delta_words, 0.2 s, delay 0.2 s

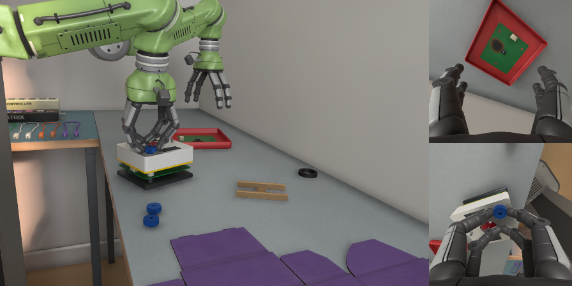R -128 179 654, -10 98 18, -89 0 -46, 19, tips 18 -18 146, 18 17 146, -18 7 146, -18 -4 146. L -16 144 1032, 0 100 0, -70 0 72, 126, tips 18 73 147, 18 -73 147, -18 -73 147, -18 73 147. Base. Camera 270, 1 26 97, 100 -4 0

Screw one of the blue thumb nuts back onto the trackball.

R right 15 down 1 cw 56 close 15t500508498i500486495m500487494r500514493 L right 0t500500500i500500500m500500500r500500500 B500500500
